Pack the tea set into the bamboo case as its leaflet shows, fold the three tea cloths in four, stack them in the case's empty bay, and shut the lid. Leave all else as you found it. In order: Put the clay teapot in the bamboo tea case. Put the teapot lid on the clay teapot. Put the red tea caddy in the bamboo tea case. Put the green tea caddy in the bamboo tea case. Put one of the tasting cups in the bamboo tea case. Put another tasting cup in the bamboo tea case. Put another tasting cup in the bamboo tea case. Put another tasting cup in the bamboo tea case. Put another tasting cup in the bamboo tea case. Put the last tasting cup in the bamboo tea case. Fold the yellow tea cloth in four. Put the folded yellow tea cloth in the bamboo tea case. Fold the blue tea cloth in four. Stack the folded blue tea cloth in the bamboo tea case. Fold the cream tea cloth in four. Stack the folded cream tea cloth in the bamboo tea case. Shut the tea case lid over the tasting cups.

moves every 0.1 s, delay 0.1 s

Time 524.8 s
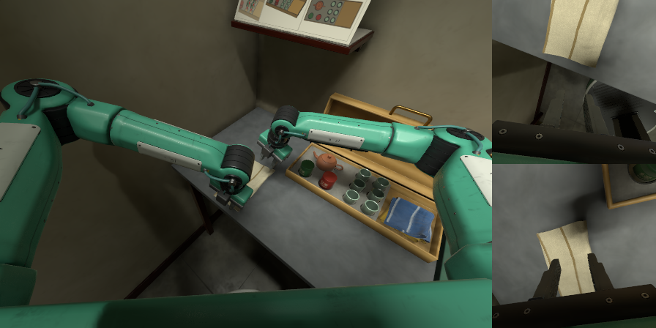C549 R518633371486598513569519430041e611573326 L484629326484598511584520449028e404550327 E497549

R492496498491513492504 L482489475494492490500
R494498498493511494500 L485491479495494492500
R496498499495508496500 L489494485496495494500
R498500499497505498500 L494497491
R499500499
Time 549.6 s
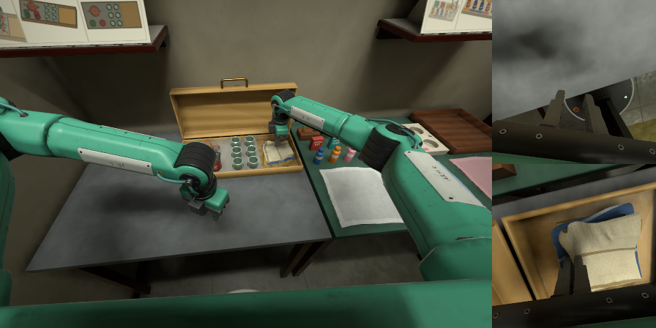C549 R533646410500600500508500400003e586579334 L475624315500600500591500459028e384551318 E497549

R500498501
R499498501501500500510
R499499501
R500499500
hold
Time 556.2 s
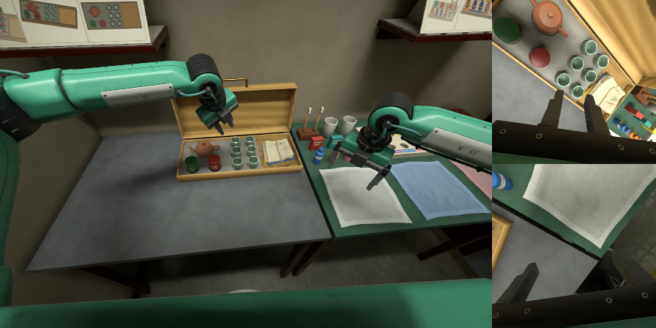C549 R576611339500600500574500433110e651561284 L483595380514593535573467560031e391543321 E497549

L503486531504484496500
L503487530504484495500
L503487530504485495500
L503486530504485496500
L503486530504484496500
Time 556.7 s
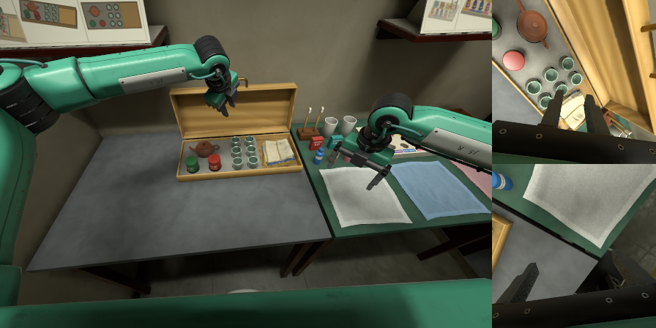C549 R576611339500600500574500433110e652561284 L485588396510589544551458575031e398542324 E497549

L503486530504484495500
L502486530504485495500
L502486530504485496500
L502486530504485496503
L502486530505484496500
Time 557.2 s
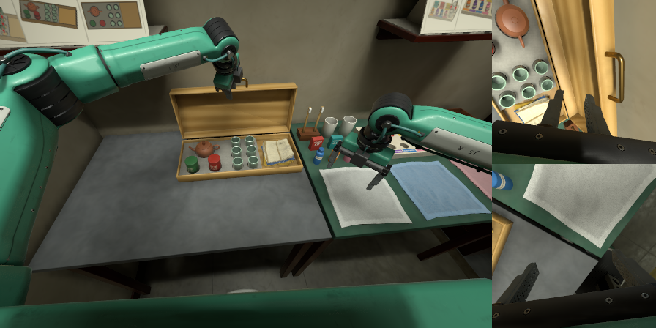C549 R576611339500600500574500433110e652561284 L486580412503586551524450583031e409539328 E497549

L502486530505484495500
L502486529504485495500
L502486528504485496500
L502488523503488497500
L502491516503491498500
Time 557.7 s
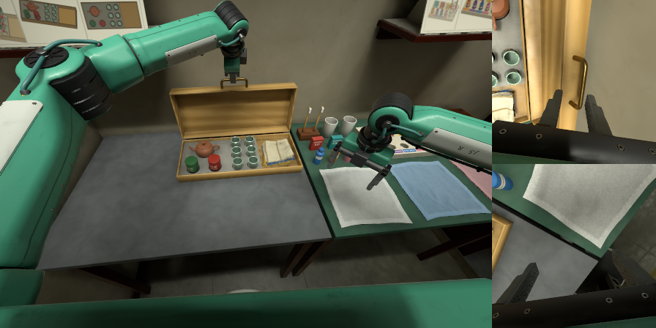C549 R576611339500600500574500433110e652561284 L487573428495583556497444583034e423538331 E497549

L500495508502495498500
L499499502
hold
hold
L499506501500500500497
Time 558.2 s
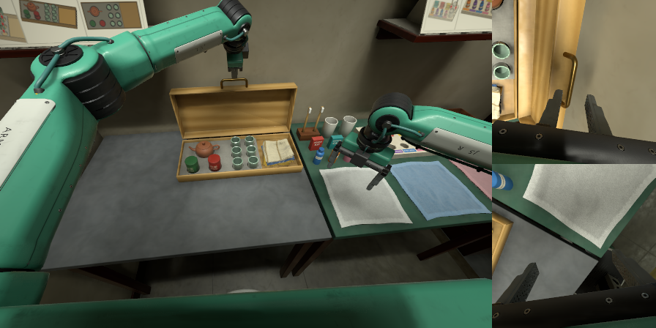C549 R576611339500600500574500433110e652561284 L488571431494582557491443581034e429537331 E497549

L499512504500500500496
L498519507
L498521509
L499519509
L499514507
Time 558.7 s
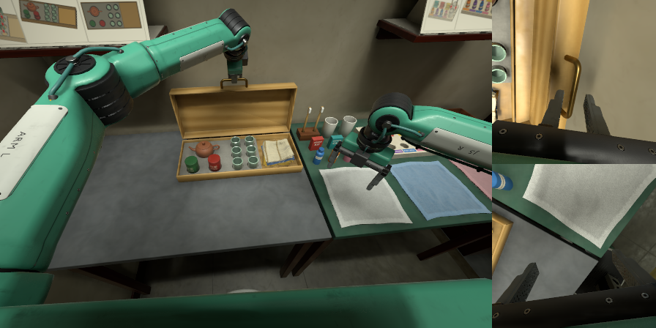C549 R576611339500600500574500433110e652561284 L487579435494582557491443582030e431541332 E497549

L499510505
L498507503500500500497
L499504501
hold
hold
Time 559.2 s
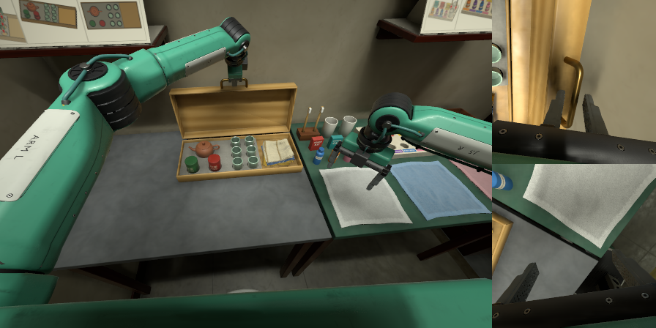C549 R576611339500600500574500433110e651561284 L487583437494582557491443582027e433544332 E497549

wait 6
L500500498
hold
hold
L499500499
L499500499501500500497
hold
L499500499500500500497
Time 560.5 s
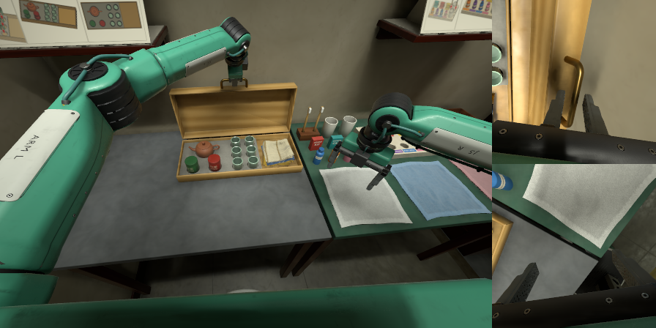C549 R576611339500600500574500433110e651561284 L487583437493582557491443581024e433544332 E497549

hold
L499500498500500500497
L499500498
L499500499500500500497
hold
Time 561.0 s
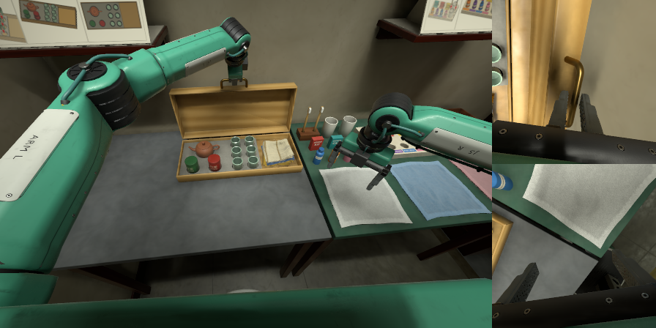C549 R576612339500600500574500433110e651561284 L487583437493582557491443581018e433544332 E497549

L500501499500500500497
hold
L499500498500500500497
hold
L499500499500500500497
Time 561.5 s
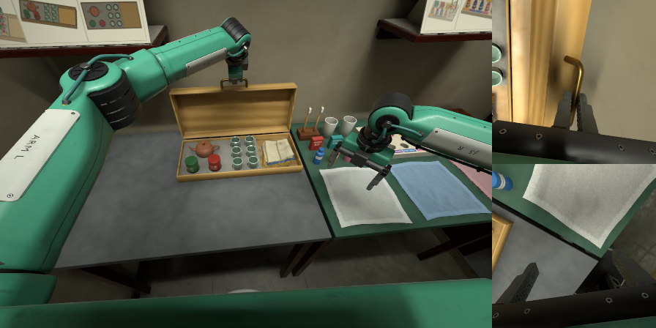C549 R576611339500600500574500433110e651561284 L487583437493582557491443582010e434544332 E497549

hold
hold
hold
L499499495
L499499492501500500500
L500499487
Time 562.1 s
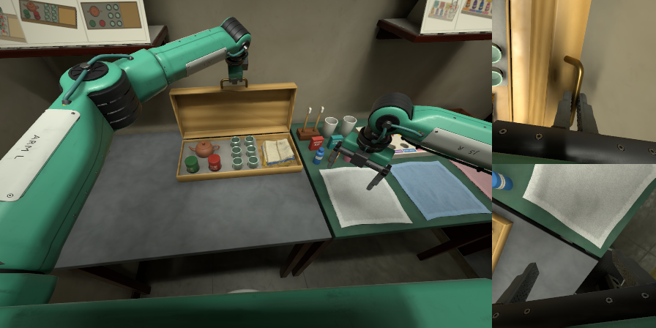C549 R576611339500600500574500433110e651561284 L487583437493582557491443582010e433544332 E497549

L500499483501500500500
L500499480501500500500
L500500478502500500507
L501502476
L501503474501500500500
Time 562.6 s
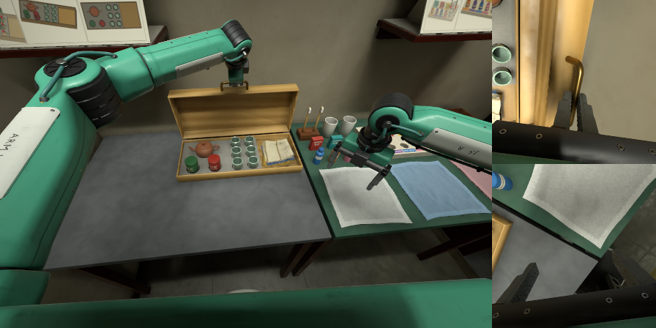C549 R576612339500600500574500433110e651561284 L488582430493580559492440580010e425542331 E497549

L501504474501500500500
L501505474501500500500
L500507474501500500500
L500508475501500500500
L500509475501500500500
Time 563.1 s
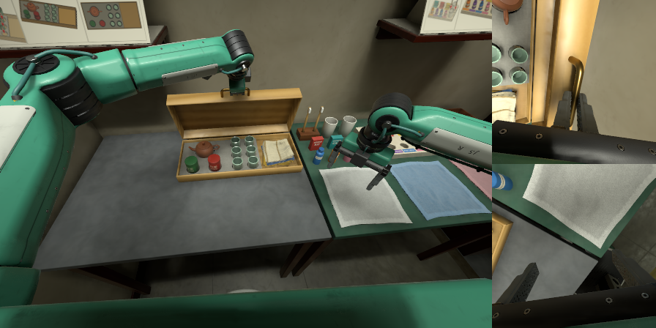C549 R576612339500600500574500433110e651561284 L490582416493578563492437577010e416540330 E497549

L500511476501499500500
L500512476501499500500
L500513476501500501500e493499498
L500514477501500500500
L500515478501500500500
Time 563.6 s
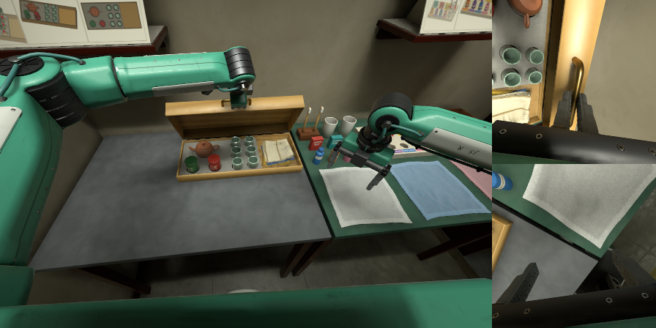C549 R576612339500600500574500433110e651561284 L491586404493575566492434575010e411540329 E497549

L500516479501500501500
L499517479501500501500
L499518480502500501500
L499519481
L499520481501500501500
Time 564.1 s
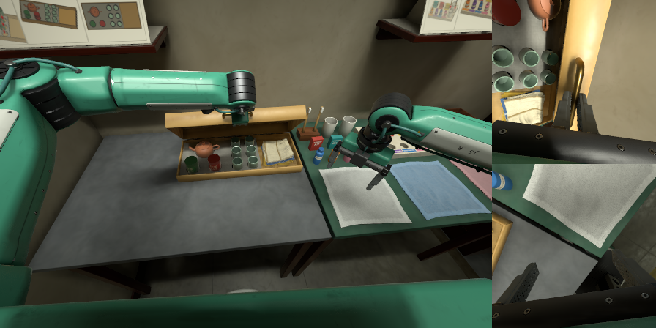C549 R576612339500600500574500433110e651561285 L492592392493573568492431572010e408541328 E497549

L499520483502500501500
L499521483
L499522484501500501500
L499522485502500501500
L498523486502500501500
